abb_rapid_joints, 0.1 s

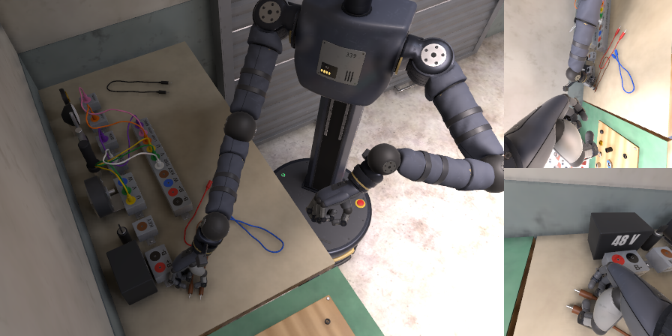R joints 54 -2 -22 36 -10 -65 100, 766 -162 6, 34 33 -88, 36 -91 -19, 11, tips 17 28 107, 18 66 108, 6 43 74, -10 40 66, -21 39 59. L joints 62 48 -59 121 54 -64 -17, 542 126 214, 54 16 -82, -29 96 0, 11, tips 17 -29 106, 17 -65 108, 6 -44 74, -10 -40 66, -21 -39 60. Torso joints 758. Base. Camera 1092 171 1214, -52 -24 -82, -41 91 0
T_ROB_R: MoveAbsJ [53.8,-2.1,-21.6,36.4,-10.3,-64.7,100.1], vmax, fine, tool0;
T_ROB_R: g_MoveTo 11.2;
T_ROB_R: Set_thumb [17.2,28.3,106.6];
T_ROB_R: Set_index [17.7,65.5,107.6];
T_ROB_R: Set_middle [6.4,43.4,74.3];
T_ROB_R: Set_ring [-10.0,40.0,65.8];
T_ROB_R: Set_little [-21.3,38.8,59.4];
T_ROB_L: MoveAbsJ [61.5,48.4,-58.9,121.1,54.1,-64.3,-17.5], vmax, fine, tool0;
T_ROB_L: g_MoveTo 10.6;
T_ROB_L: Set_thumb [17.0,-28.9,106.5];
T_ROB_L: Set_index [17.4,-65.4,107.6];
T_ROB_L: Set_middle [6.1,-43.6,74.2];
T_ROB_L: Set_ring [-9.9,-40.5,66.0];
T_ROB_L: Set_little [-21.4,-39.2,59.7];
Set_torso [758.4];
Set_base [0.0,0.0,0.0];

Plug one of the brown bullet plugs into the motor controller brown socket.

T_ROB_R: MoveAbsJ [54.2,-1.2,-24.6,35.0,-7.7,-63.6,101.6], vmax, fine, tool0;
T_ROB_R: g_MoveTo 11.5;
T_ROB_R: Set_thumb [17.2,28.1,106.7];
T_ROB_R: Set_index [17.7,65.4,107.6];
T_ROB_R: Set_middle [5.7,44.0,74.1];
T_ROB_R: Set_ring [-10.1,39.9,65.6];
T_ROB_R: Set_little [-20.9,38.8,59.3];
T_ROB_L: MoveAbsJ [61.7,48.2,-58.9,121.0,54.1,-64.5,-17.4], vmax, fine, tool0;
T_ROB_L: g_MoveTo 10.4;
T_ROB_L: Set_thumb [16.9,-28.7,106.5];
T_ROB_L: Set_index [17.2,-65.4,107.5];
T_ROB_L: Set_middle [6.1,-43.8,73.7];
T_ROB_L: Set_little [-20.7,-39.2,59.3];
